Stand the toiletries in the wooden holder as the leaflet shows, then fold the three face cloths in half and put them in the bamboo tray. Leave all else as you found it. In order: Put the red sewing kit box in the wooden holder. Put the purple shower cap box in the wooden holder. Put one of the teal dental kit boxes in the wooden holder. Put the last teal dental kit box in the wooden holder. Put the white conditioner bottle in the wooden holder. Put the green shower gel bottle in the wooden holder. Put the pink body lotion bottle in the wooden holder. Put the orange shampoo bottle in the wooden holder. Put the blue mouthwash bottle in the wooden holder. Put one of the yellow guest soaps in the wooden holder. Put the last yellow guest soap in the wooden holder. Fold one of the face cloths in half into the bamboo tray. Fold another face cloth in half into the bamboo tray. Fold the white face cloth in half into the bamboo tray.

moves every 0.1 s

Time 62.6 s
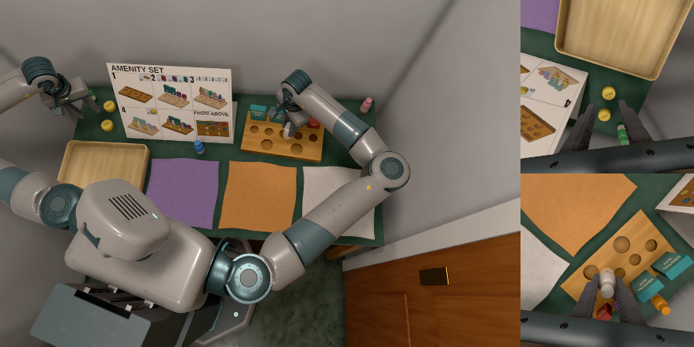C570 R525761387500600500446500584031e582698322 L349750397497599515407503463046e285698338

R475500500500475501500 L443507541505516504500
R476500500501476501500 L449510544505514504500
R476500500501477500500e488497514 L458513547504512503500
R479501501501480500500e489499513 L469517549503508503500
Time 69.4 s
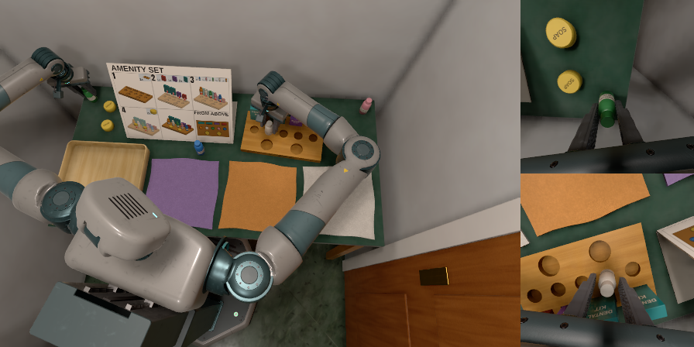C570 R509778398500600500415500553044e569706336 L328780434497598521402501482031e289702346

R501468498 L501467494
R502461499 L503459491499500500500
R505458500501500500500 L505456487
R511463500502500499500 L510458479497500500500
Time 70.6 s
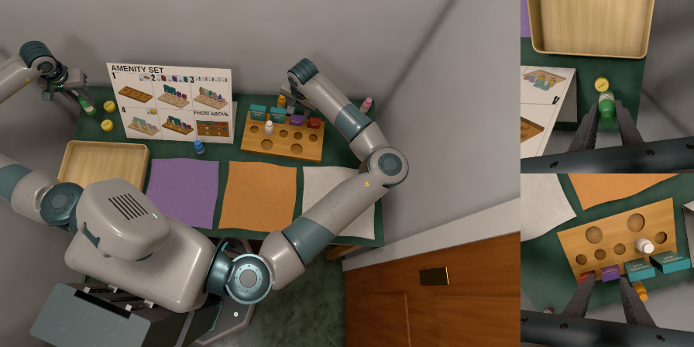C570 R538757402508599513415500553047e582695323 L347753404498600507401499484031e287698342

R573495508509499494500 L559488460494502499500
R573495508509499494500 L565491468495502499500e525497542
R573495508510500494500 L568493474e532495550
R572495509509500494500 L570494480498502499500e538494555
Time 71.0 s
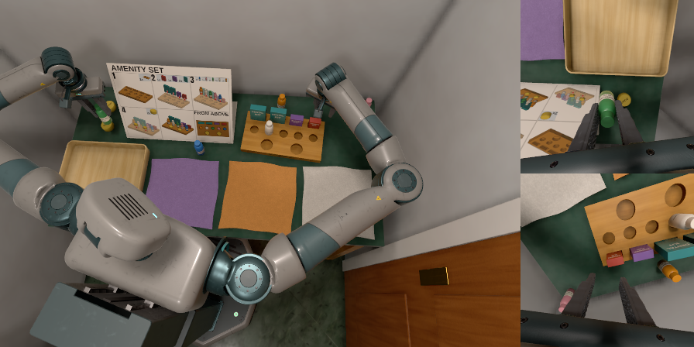C570 R561756405513597523415499552047e589696313 L367749393499600502401499486031e293698354

R570498511508500494500 L571496484e545494558
R565501515507500495500 L571496487499502499500
R561506518506500496500 L572497488
R554510522 L571497489
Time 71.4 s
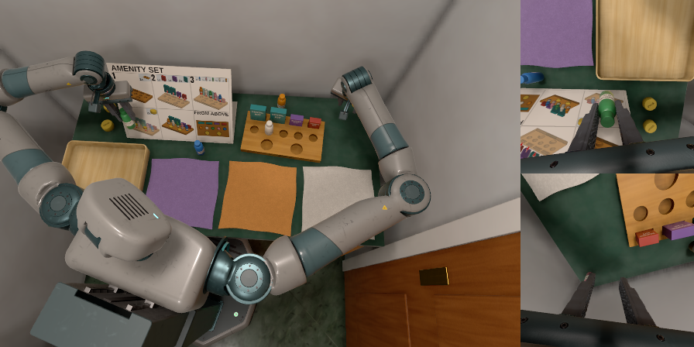C570 R582756410518594530414500552047e592697307 L389748389499600500401499487031e308696372

R550514525503500498500 L571498490500501499500
R544517527 L571499491500502500500e567494549
R540519527 L571500491501502500500
R533523524 L571501492
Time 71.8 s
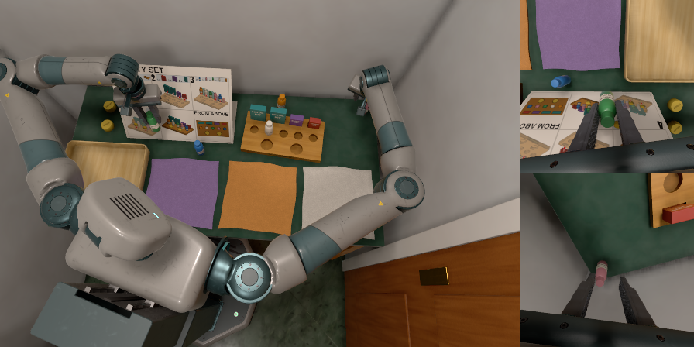C570 R598761418519593532414500552047e590700311 L412748387499600500401499489031e329694389

R526526520 L571502493502501499500
R517529515 L571504494503501499500
R510530510 L570506495504501499500e574500525
R505529507 L570507496504501499500e575500520
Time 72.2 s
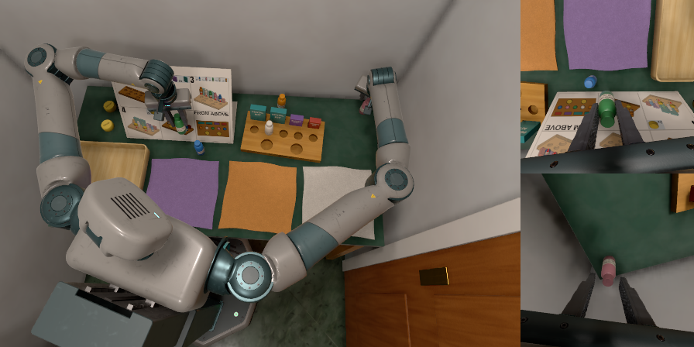C570 R605770424519593532414500552047e586705317 L435750385499600503401499490031e353694399

R503528505 L570507496504501499500e574500515
R502524503 L570508497504501499500e576501510
R501520502 L570508498505501499500
R501511502 L570508498505501500500
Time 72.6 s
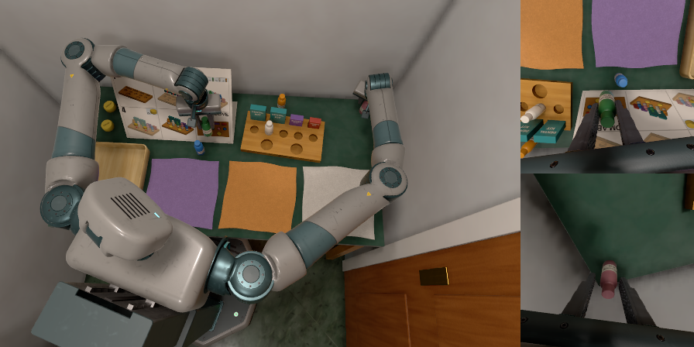C570 R606779426519593532414500552047e584709319 L457752385499600507400499491031e377693404

L570508498505501499500
L570509498505501499500
L569509498505501499500
L569509498505501499500
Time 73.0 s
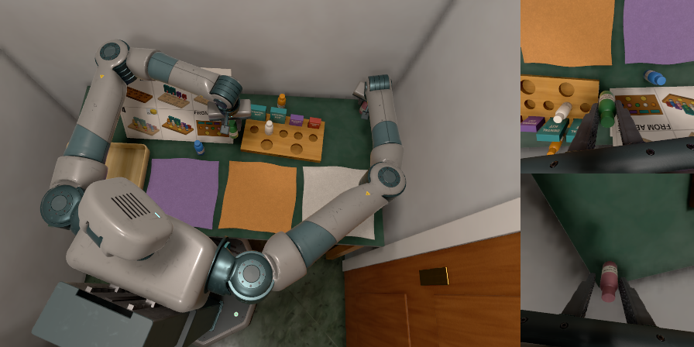C570 R606781426519593532414500552047e584710319 L480756384498599512400499492031e401694403

L569508498505501500500
L569508499505501500500
L568508500505501499500
L564509503505501499500
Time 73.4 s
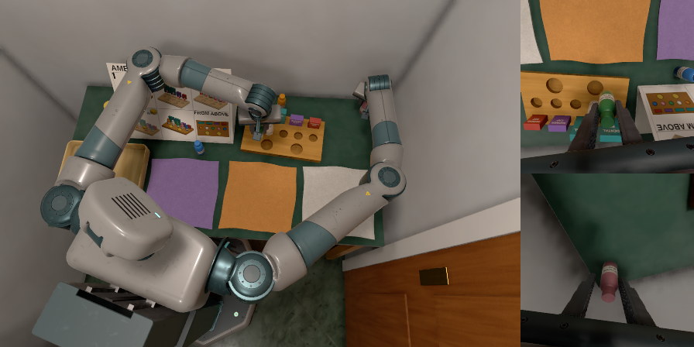C570 R607781426519593532414500552047e584710319 L502759384498599517400499493031e422694397

L558512507504501499500
R498498499 L547515514503501499500
L537517520
L525520527
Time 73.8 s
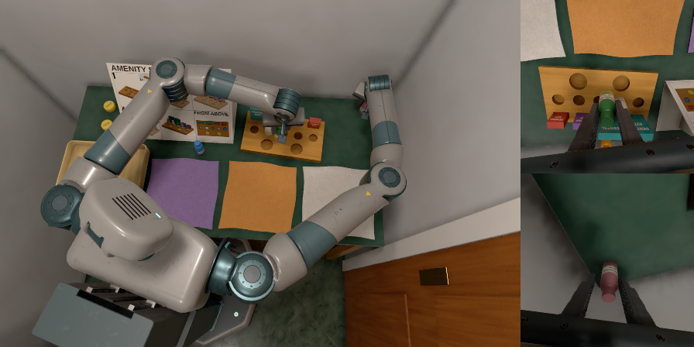C570 R607781426519593532414500552047e584710319 L519763387498598520400499493031e437696390

L517523529
L509524525
L505524518
L501522510
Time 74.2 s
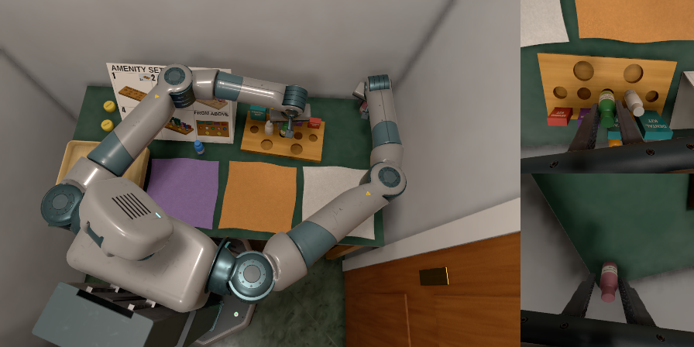C570 R606781426519593532414500552047e584710319 L524771395498598520400499493031e441701388

L500517506
L499511502
L498505500501500500500
hold
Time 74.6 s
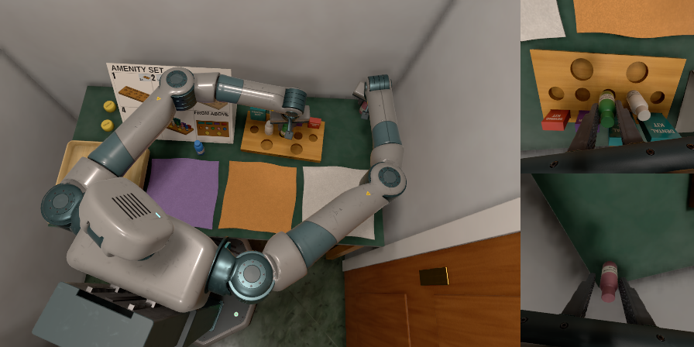C570 R606781426519593532414500552047e584710319 L525776397498598520400500494031e441704388

hold
hold
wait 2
R497498499 L498499500
L497499500
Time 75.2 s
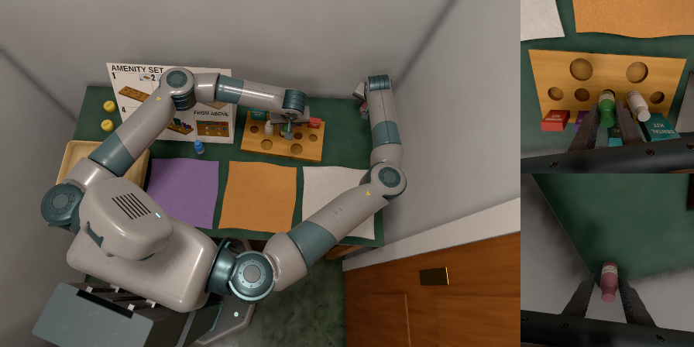C570 R606781426519593532414500552047e584710319 L524776397498598521400500494031e441704388

R497498499
hold
hold
hold
L498498499500500499500
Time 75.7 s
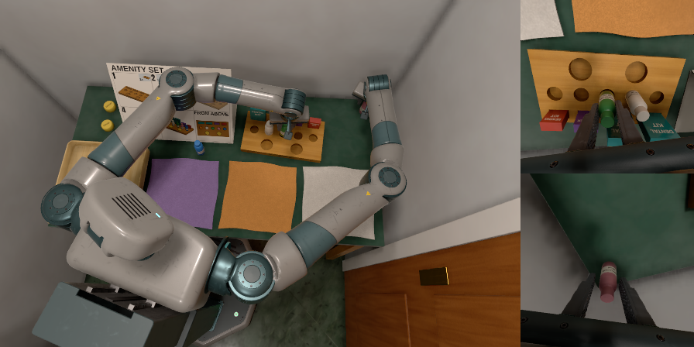C570 R606781426519593532414500552047e584710319 L524776397498598521400500494031e440704388

L497498498
L497498498500500498500
L497499498
L498500498
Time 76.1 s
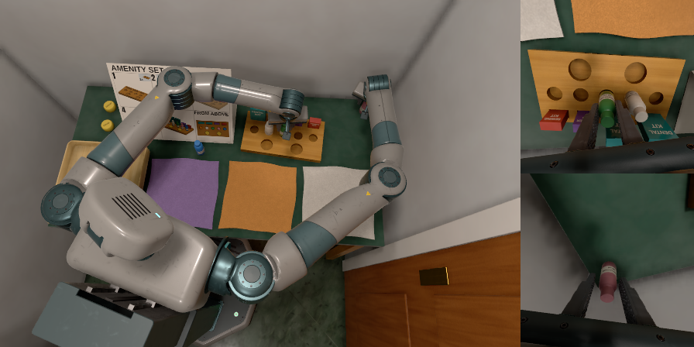C570 R606781426519593532414500552047e584710319 L523776397500598521400501493031e439704389

L499502499
L499503499
L499504499
L499504499
